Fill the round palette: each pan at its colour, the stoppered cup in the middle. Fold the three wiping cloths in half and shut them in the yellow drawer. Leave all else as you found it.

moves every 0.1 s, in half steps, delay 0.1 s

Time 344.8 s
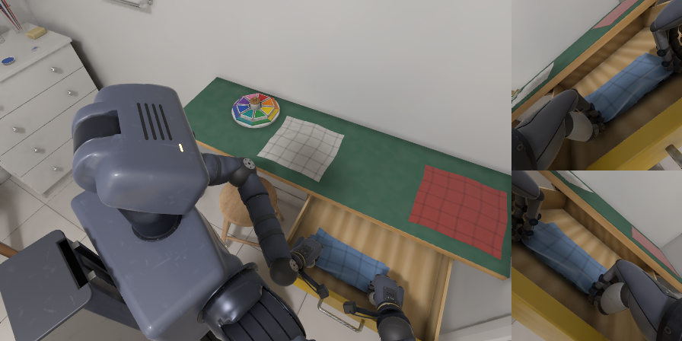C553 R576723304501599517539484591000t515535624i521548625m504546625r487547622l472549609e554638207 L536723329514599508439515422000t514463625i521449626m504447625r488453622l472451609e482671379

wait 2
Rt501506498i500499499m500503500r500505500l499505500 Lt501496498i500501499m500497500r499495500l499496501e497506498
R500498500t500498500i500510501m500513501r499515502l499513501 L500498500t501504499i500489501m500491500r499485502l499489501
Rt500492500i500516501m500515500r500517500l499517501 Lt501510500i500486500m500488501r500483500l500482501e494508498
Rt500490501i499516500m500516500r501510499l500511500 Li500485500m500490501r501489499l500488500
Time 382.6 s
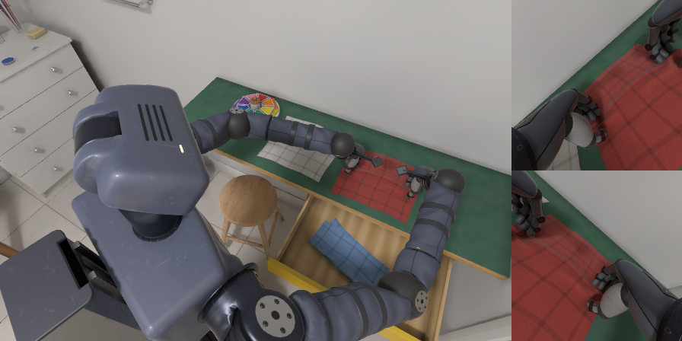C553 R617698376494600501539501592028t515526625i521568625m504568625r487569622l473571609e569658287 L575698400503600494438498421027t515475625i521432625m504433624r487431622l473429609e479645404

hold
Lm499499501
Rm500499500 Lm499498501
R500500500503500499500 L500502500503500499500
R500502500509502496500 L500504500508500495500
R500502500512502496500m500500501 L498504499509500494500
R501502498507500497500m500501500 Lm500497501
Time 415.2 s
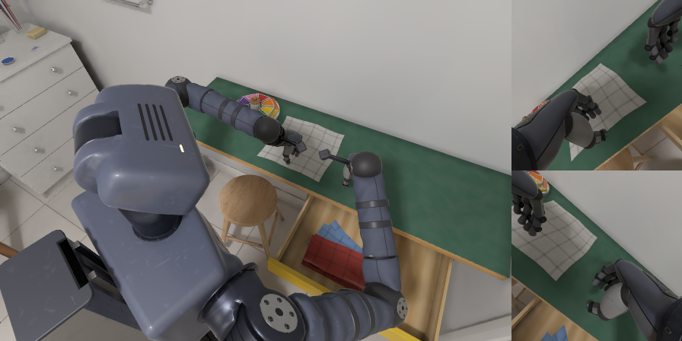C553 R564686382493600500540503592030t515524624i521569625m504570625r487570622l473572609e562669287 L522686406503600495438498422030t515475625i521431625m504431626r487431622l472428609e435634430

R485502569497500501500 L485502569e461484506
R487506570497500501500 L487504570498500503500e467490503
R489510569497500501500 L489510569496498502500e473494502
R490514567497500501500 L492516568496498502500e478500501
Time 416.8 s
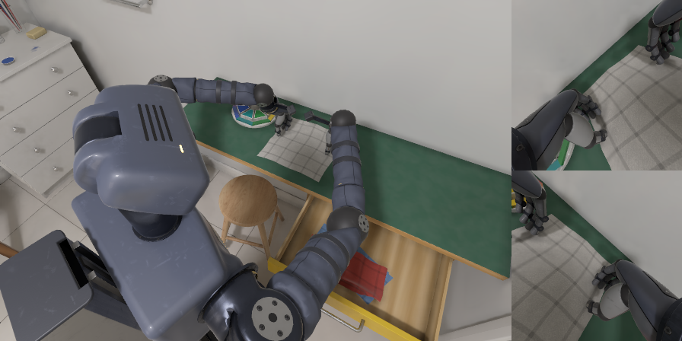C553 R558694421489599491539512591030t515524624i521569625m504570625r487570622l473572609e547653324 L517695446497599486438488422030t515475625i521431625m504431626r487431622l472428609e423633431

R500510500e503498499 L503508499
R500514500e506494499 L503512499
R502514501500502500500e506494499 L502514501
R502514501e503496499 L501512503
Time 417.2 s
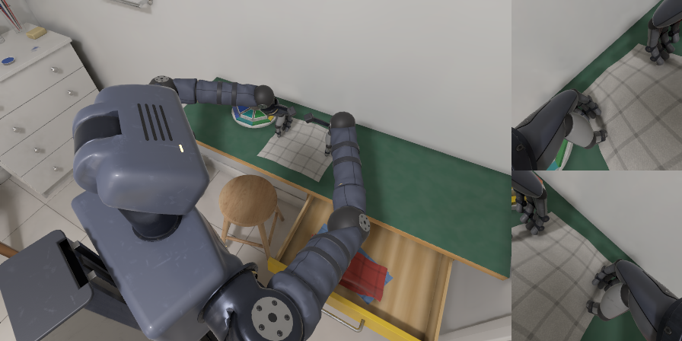C553 R558697421489599491539512591030t515524624i521569625m504570625r487570622l473572609e548653323 L518697446497599486438488422030t515475625i521431625m504431626r487431622l472428609e423634431

R500510500e503496499 L499508502
R500504500 L500504500
Lm500499500
R500504500
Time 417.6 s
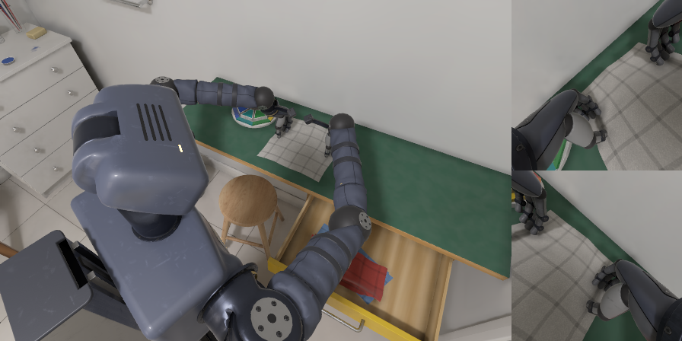C553 R558698421490599492540512591030t515524624i521569625m504569625r487570622l473572609e548652323 L518698446498599487438488422029t515475625i521431625m504431625r487431622l472428609e424634431

hold
Rm500501501
R498504496 L498502496
R497504493e510500492 L496502495
R495504490e515496491 L495502492m499499501
R495504490e512498489 L495504490
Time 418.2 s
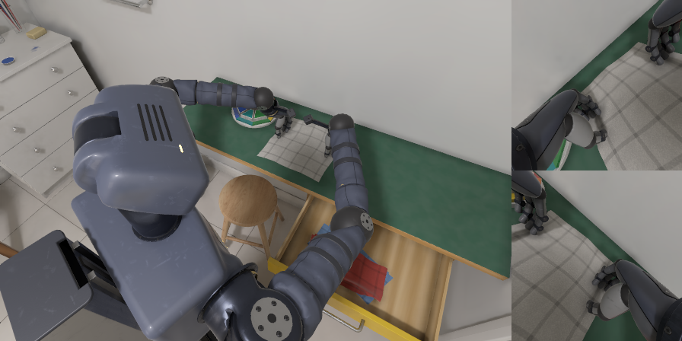C553 R558698421490599492540512591031t515524624i521569625m504570625r487570622l473572609e549652323 L518698446498599487438488422030t515475625i521431625m504430625r487431622l472428609e423634431

R493506489e508502491 L493504489m499502500
R493506489m501497500 L493506489
R493506489 L493506489
R493506489m501496500 L493504489m501504500
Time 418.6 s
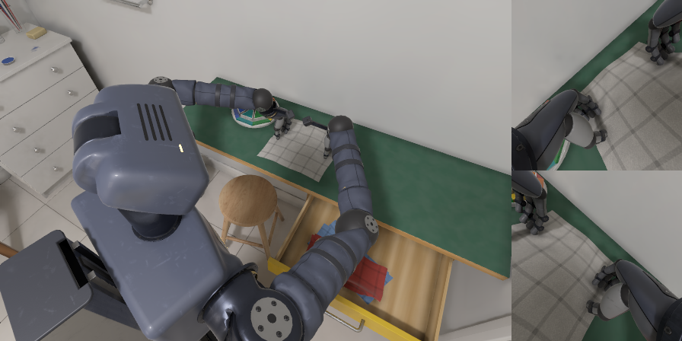C553 R557698419490599492540511591032t515524624i521569625m504572626r487570622l473572609e551652321 L517697444498599487438489422031t515475625i521431625m503428626r487431622l472428609e422634431

R493506489m500496500 L493504489
R493506489 L493504489m501504499
R495506490 L493504489m501504499
R495506490m500497500 L494504491
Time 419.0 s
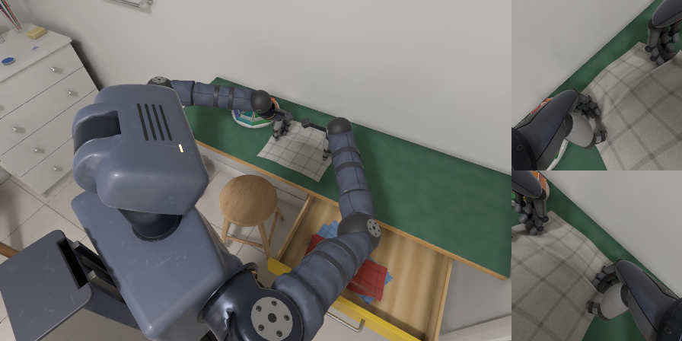C553 R556698418490599492540511591031t515524624i521569625m504570626r487570622l473572609e552653319 L515698442498599487438488422030t515475625i521431625m504430626r487431622l472428609e421634431

R493506489 L494502491
R493506489 L494502491
L497502493
Lm499500501
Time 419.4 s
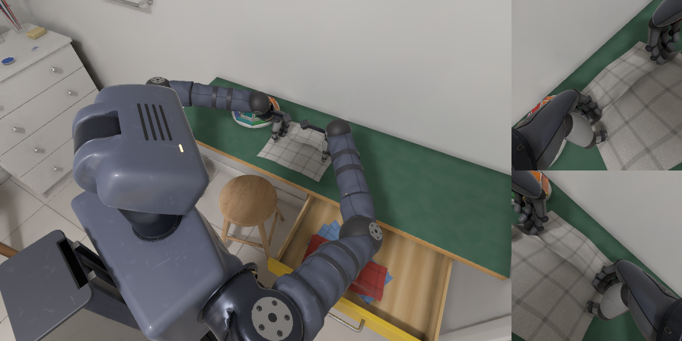C553 R555698416490599492540511591030t515524624i521569625m504569626r487570622l473572609e553654317 L514698441498599487438488422029t515475625i521429626m505433625r487431622l472428609e420634431

Rm499497499 Li501502500m499498501
Li501503499
Lm500497500
R499504497498500499500
Rm500499500 Li500499500
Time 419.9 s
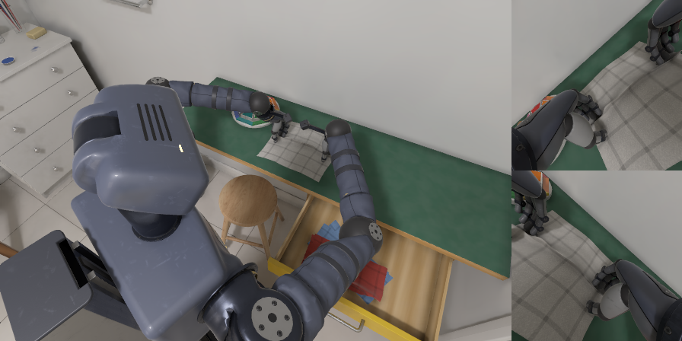C553 R555698416490599492540512591030t515524624i521569625m504568625r487570622l473572609e553654317 L514698440498599487438488422028t515475625i522432625m504432625r487431622l472428609e420635431

Lm500497501
Li499499501
Rm501500500
R501504498503500499500 L500502500504500498500m500497501
R499504497509500496500 L498502499509500494500m500497501
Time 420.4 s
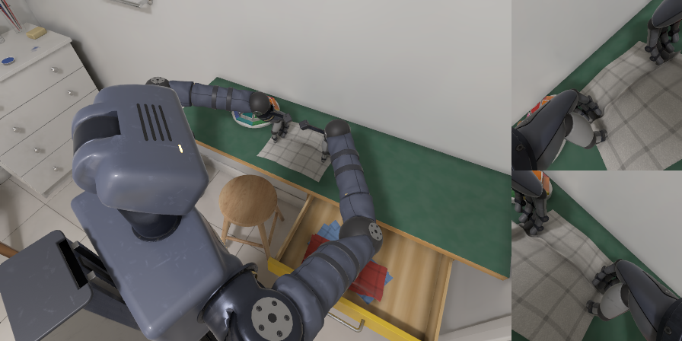C553 R555698416490599492540511591030t515524624i521569625m504568625r487570622l473572609e553654317 L514698440497599487438488422029t515475625i521431625m504431625r487431622l472428609e420634431

R498504496516500494500 L496504500514500490500i500499500
R496502495519500493500m500501501 L496504500516500486500
R498502496515500495500 L494502498514500490500
R497502498509500496500 L497500498509500494500m500498501
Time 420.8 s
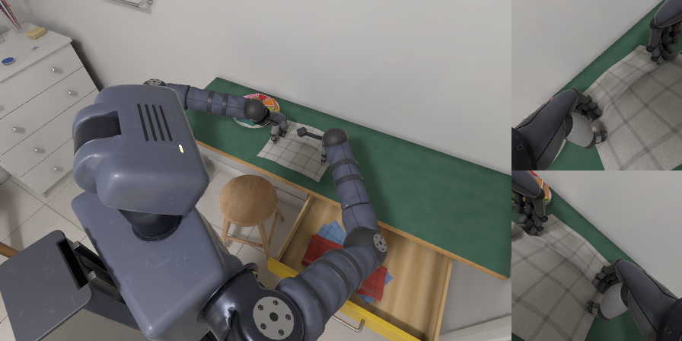C553 R555698415495600503540499592030t515524624i521569625m504569625r487570622l473572609e556658312 L514698440505600497438501422030t515475625i521431626m504430625r487431622l472428609e416636430

Lm500500501
R499500502503500499500 L500502500501500498500m500502500
Lt499501499m500502499
R500502500500500500500
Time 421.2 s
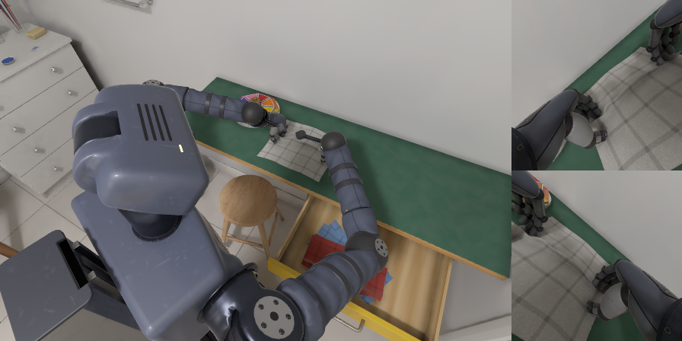C553 R554698415496600506540496592030t514524624i521569625m504569626r487570622l473572609e556659310 L513698440507600500438504422030t515475625i521430626m504429626r487431622l472428609e415636430

Rt501501501
Rt501504501i500496500m500495500r500495500l500496500 Lt500497500i500505500m500504500r500505500l500504500
Rt501505500m500494500l500495500 Lm500505500r500506500l500505500
Rt501507500i500495500m500494500r500494500l500495500 Li500506500m500505500r500506500l500505500
Rt500507499i500495500m500494499r500494500l500495500 Lt500496500i500506500m500505500r500506500l500505500
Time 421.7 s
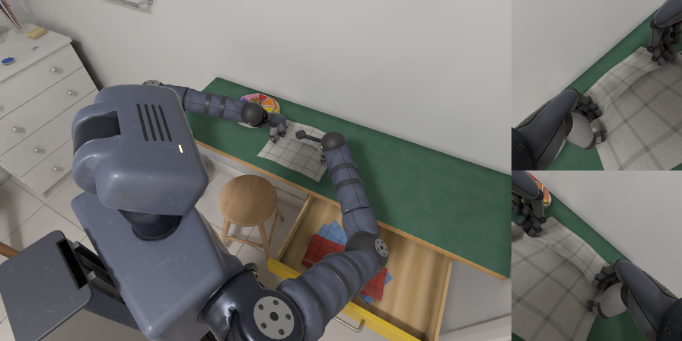C553 R554698415496600506540496592025t515526625i521566625m504565626r487566622l473568609e556659310 L513698440507600500438505422025t515474624i521434626m504434625r487435622l472431609e415637430

Rt500502499i500495500m500494499r500494500l500495500 Li500506500m500505500r500506500l500505500
Ri500495500m500495500r500494500l500495500 Lt500496500i500506500m500505500r500506500l500505500
Ri500495500m500495500r500494500l500495500 Lt500495500i500506500m500505500r500506500l500505500
Ri500495500m500495500r500494500l500495500 Li500507500m500505500r500506499l500505500
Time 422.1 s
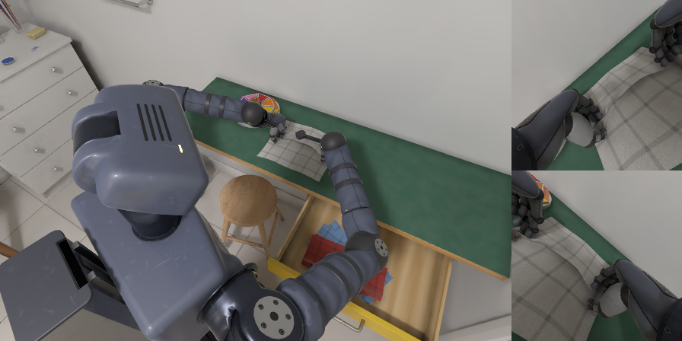C553 R554698415496600506540496592017t515528624i521560625m504558625r487559622l473562609e556659310 L513698440507600500438504422017t515472624i521441626m504440625r487442622l472438609e415636430

R500502500i500495500m500494500r500494500l500495500 Lt500495500i500507499m500505500r500506499l500505500
Ri500495500m500494500r500494500l500495500 Lt500494500i500508499m500505500r500506500l501505500
Ri500494500m500493499r501494499l500495500 Lt500493500i500507498m500505500r500505500l501505500
Ri500494499m500499498l500495500 Lt500492500m500506500l500505500
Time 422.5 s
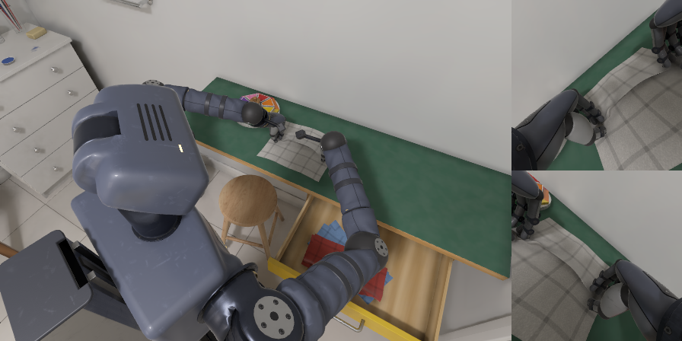C553 R554698415496600507540495592011t515528624i521554626m504555627r487552622l472556609e556659310 L513698440508600500438505422006t515468625i521448626m504446626r487450622l472444609e415636430

Rt500502501i500495499m500498499r500497500l500495500 Lt500495499m500506500l500505500
Rt501506499m500497499 Lt500491498m500501499
Rt500504500i500498499m500497500 Lt500486496i499506498m500502498
Rt500507500m500495500 Lt501483495i499509497m500502498
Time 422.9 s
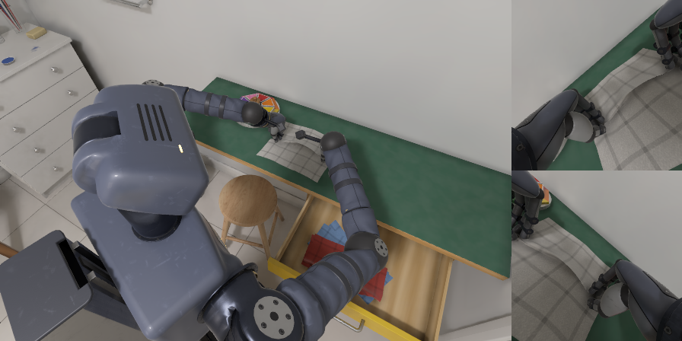C553 R554698415496600507540495592005t515530624i521548625m504552626r487547622l472550609e556659310 L513698440508600500438505422001t515466626i521449626m504452626r487453621l472450609e415636430

Rm500495500
Rt500506500m500499499
Rt500506500m500500499
Rt500506500
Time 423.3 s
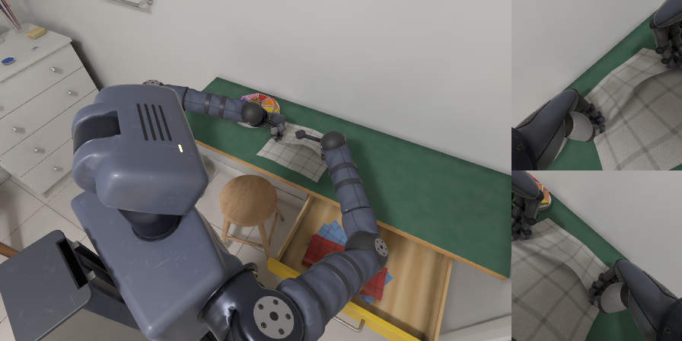C553 R554698415496600507540495592000t515536625i521548624m504550626r487547622l473549609e556659310 L513698440508600500438505422000t515464625i522449626m504452625r487453621l472451609e415636430

Rt500507500
Rt500508500i499501501
Rt500508499
Rt501508497i499497499m500498499
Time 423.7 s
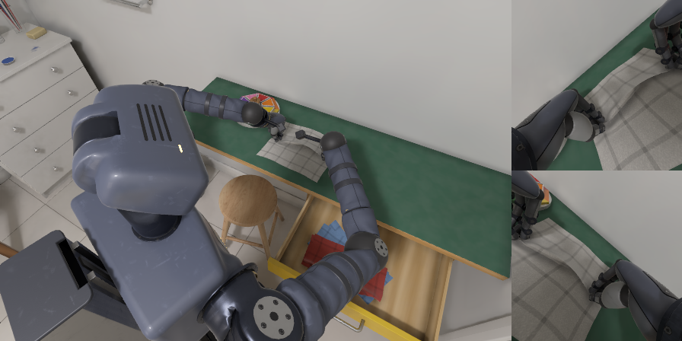C553 R554698415496600507540495592000t514539626i522550625m504551625r487547622l473549609e556659310 L513698440508600500438505422000t515464625i522449626m504452625r487453621l472451609e415636430

Rt501513495i500492497m500495498
Rt502515494i499490496m500494498
hold
Rt502513496
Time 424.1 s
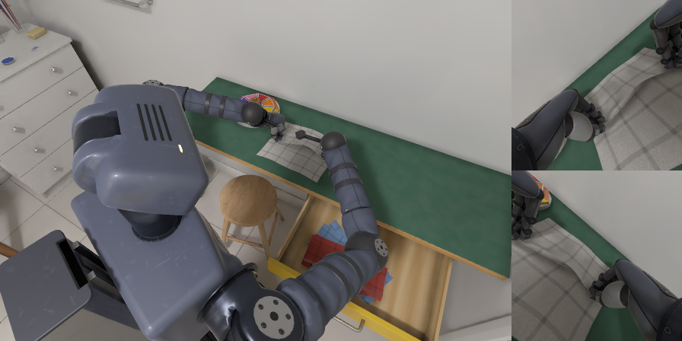C553 R554698415496600507540495592000t514544625i521551626m504548625r487547622l473549609e556659310 L513698440508600500438505422000t515464625i522449626m504452625r487453621l472451609e415636430

hold
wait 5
R503496499 L499498502
R503488499 L499492502
R503482499 L502488501
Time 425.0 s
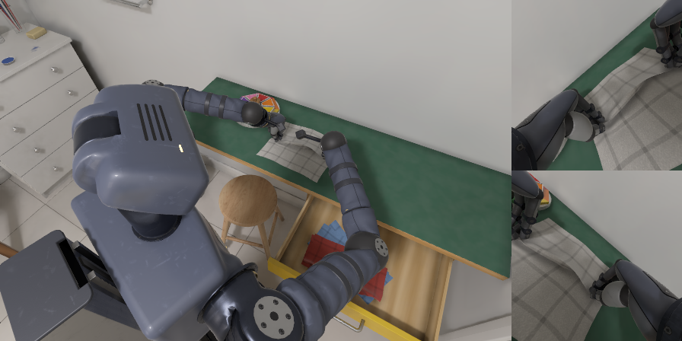C553 R554698415496600506540496592000t514544625i521551626m503548625r487547622l473549609e556659310 L513698440507600500438504422000t515464625i522449626m504452625r487453621l472451609e415636430

R500482500 L501488498t501485495
L501492498
hold
R500500500t501500499i500499499m501502500r500504500l500502500
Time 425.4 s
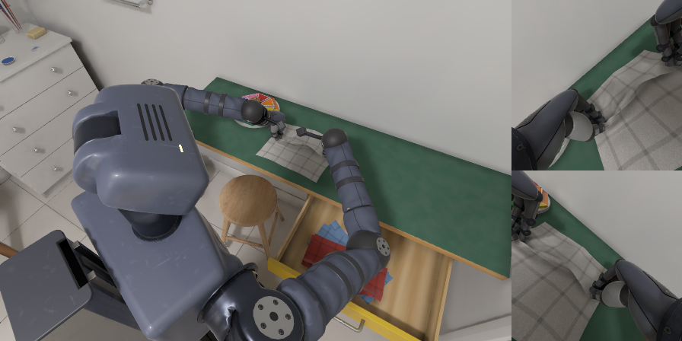C553 R555695415496600506540496592000t514544625i521551626m503548625r487547622l473549609e557658310 L513696440508600500438505422000t515463625i522450626m504451625r487453621l472451609e415636430

Rl500504500 L500500500
Rt501502499i500497499
Rt501507498i500495499m500499500
Rt501505499i500496499m500499500
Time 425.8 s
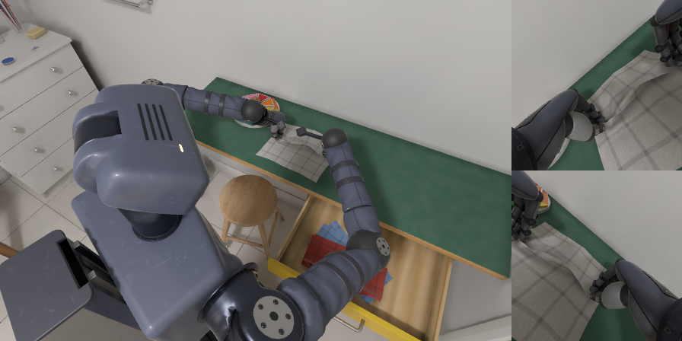C553 R555695415496600506540496592000t514542625i521552626m504550625r487550622l473552609e557658310 L513696440508600500438505422000t515463625i522450626m504451625r487453621l472451609e415636430

Rt501503499i500497499m500500499
Rt501502499m500501500r500501500
R500498500t500495500i500504500m500507501r500507501l499506501 L500498500
R500494500t500484500i500515501m500515501r500515501l499513501 L500494500
R500492500t500478500i500521500m500519500r500518500l500517500 L500490500
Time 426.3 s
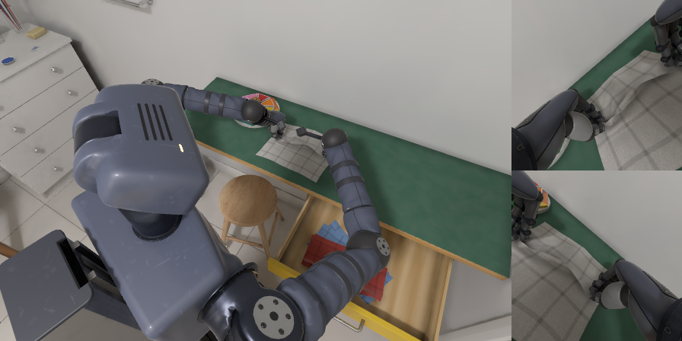C553 R555695415496600506540496592000t514541625i521552626m504552625r487553622l472555610e557658310 L513696440507600500438504422000t515463625i522450626m504451625r487453621l472451609e415636430

R500490500i500517499m500514499r501512499l500514499 L498488499
R500490500m500510500r500510499l501509499 L498486499
R498490499l500507499 L501486498
R498490499m500503500l500504500 L500488500
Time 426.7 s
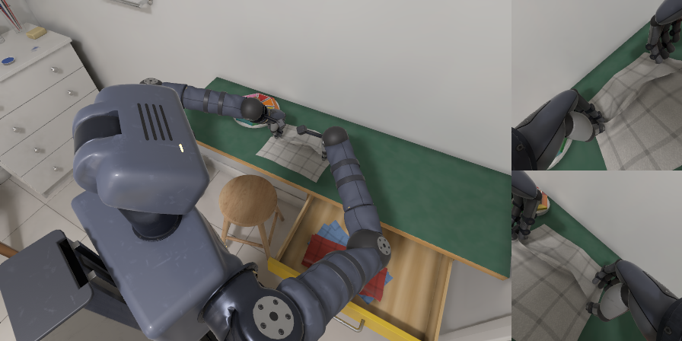C553 R555693415496600506540496592037t514521625i522573625m504571625r488571622l472573609e557657310 L513693440508600500438505422000t515463625i522450626m504451625r487453621l472451609e414635430

R501490498 L500490500
L500492500
R500496500
L500498500
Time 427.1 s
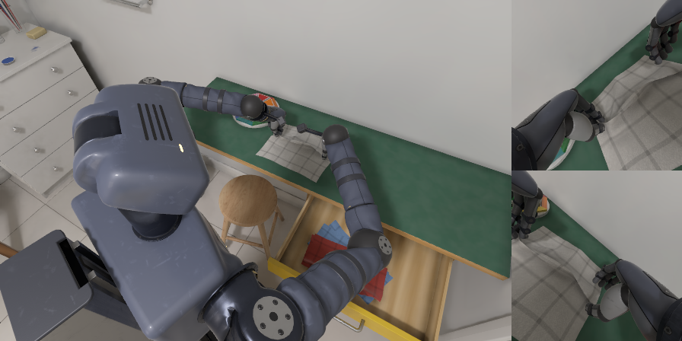C553 R555691415496600506540496592040t514519625i522574625m504574625r487575622l472577609e557657310 L513691440508600500438505422000t515463625i522450626m504451625r487453621l472451609e414634431

hold
hold
hold
L500496500
L500490500
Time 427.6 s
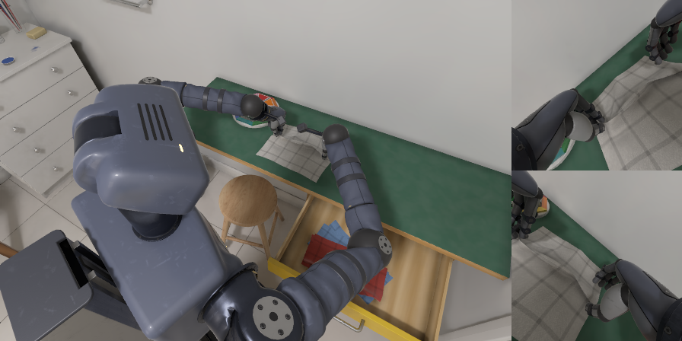C553 R555691415496600506540496592040t514519625i522574625m504574625r487575622l472577609e557656310 L513691440508600500438505422000t515463625i522450626m504451625r487453621l472451609e414634431

L500484500e503484502
L502478501e503484502
L502476501
L502476501
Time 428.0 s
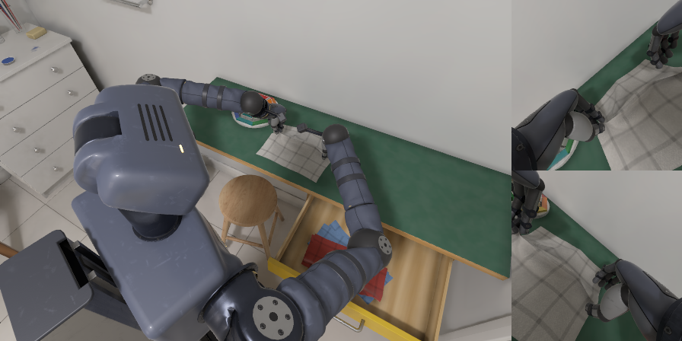C553 R555691415496600506540496592040t514519625i522574625m504574625r487575622l472577609e557657310 L514687440508600500438505422000t515463625i522450626m504451625r487453621l472451609e414632431

L501476503
L501476503
L500478500
L502480501
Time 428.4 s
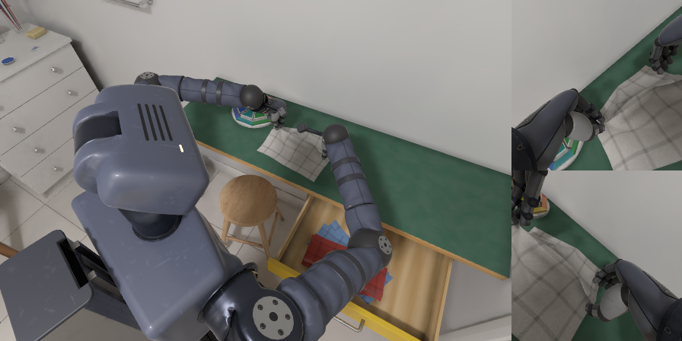C553 R555691415496600506540496592040t514519625i522574625m504574625r487575622l472577609e557656310 L514682441508600500438504422000t515463625i522450626m504451625r487453621l472451609e414630431

L502486501
L500490500
hold
L500498500
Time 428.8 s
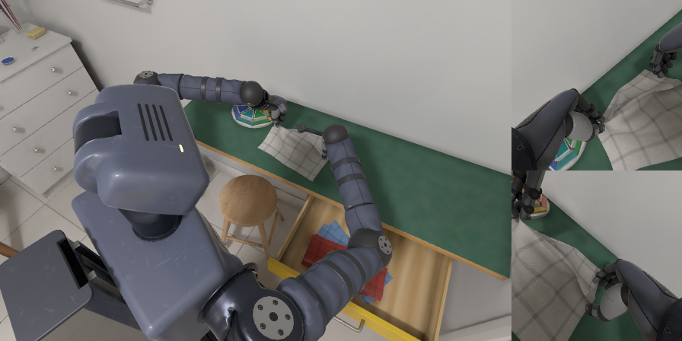C553 R555691415496600506540496592040t514519625i522574625m504574625r487575622l472577609e557656310 L514679441508600500438505422000t515463625i522450626m504451625r487453621l472451609e414629431

hold
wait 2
R496500502
R491500506500498500500
R486500510502496501500
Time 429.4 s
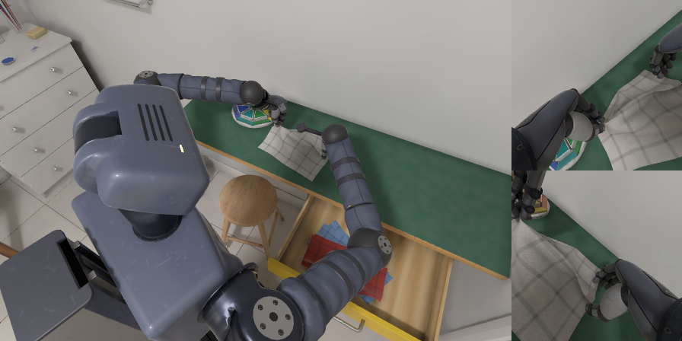C553 R554691416496600506540496592040t514519625i522574625m504574625r487575622l472577609e557656311 L514679441508600500438505422000t515463625i522450626m504451625r487453621l472451609e414629431

R483498515503496499500
R482500517502496501500
R482502517502494501500
R480506516
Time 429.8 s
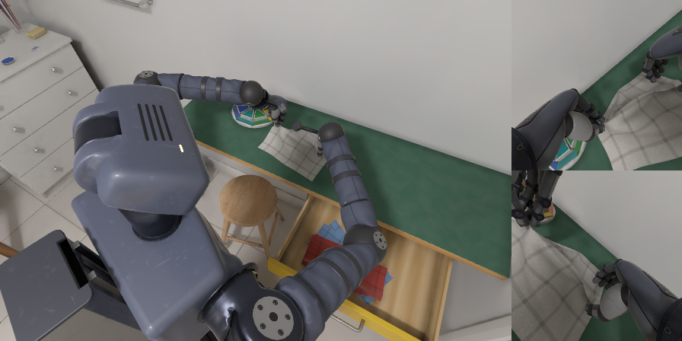C553 R551691419495600507537495593040t514519625i522574625m504574625r487575622l472577609e555656313 L514679441508600500438505422000t515463625i522450626m504451625r487453621l472451609e414629431

R481510514502496501500e493498512
R486516510
R490518508
R491522506
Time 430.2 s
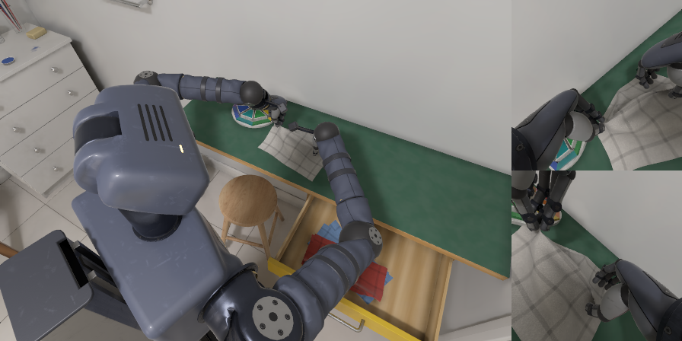C553 R547694422495600508534494594040t514519625i522574625m504574625r487575622l472577609e554656315 L514680441508600500438505422000t515463625i522450626m504451625r487453621l472451609e414629431

R494520506
R496516502
R497510501
hold
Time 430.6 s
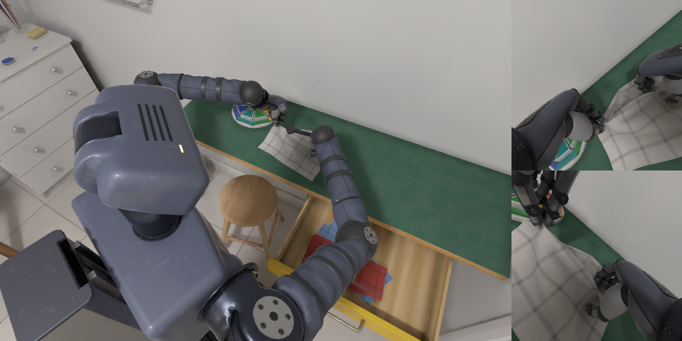C553 R546698423495600508534494594040t514519625i522574625m504574625r487575622l472577609e552658316 L514679441508600500438505422000t515463625i522450626m504451625r487453621l472451609e414629431

hold
R500500500
hold
Rt501506500i499496500m500496500r500496500l500496500
Rt501513500i499488500m500488500r500488500l500488500
Rt500513500m500488500r500488500l500488500
Rt500508500i500491500l500492500
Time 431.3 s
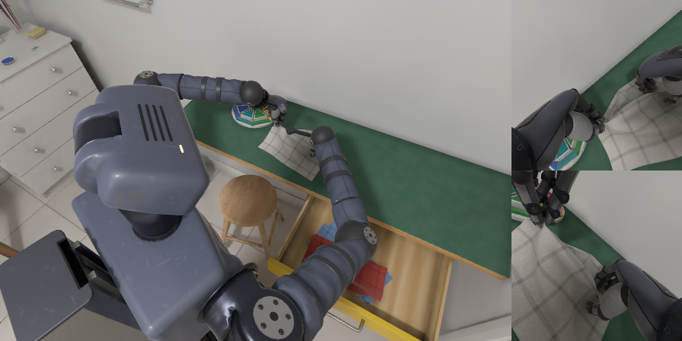C553 R546698423495600508534494594029t515525625i521569625m504569625r487569622l472572609e551658316 L514679441508600500438505422000t515463625i522450626m504451625r487453621l472451609e414629431

Rt500505498i500498499m500499499r500495500l500495500
Rt501509497i500496499m500498499r500495500l500494500
Rt501511496i500495498m500497499r500495500
Rt501508498i500495499
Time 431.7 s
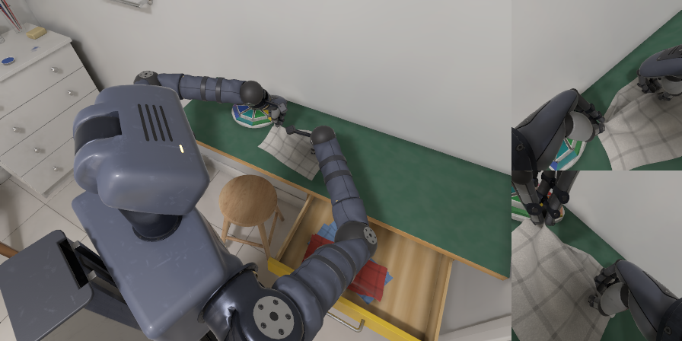C553 R546698423495600508534494594010t515536623i521561625m504562625r487560622l472561609e551658316 L514679441508600500438505422000t515463625i522450626m504451625r487453621l472451609e414629431

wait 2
Rm500499500l500499500
Rr500499500
Rt500502499i500498499
Rt500503499l500499500
hold
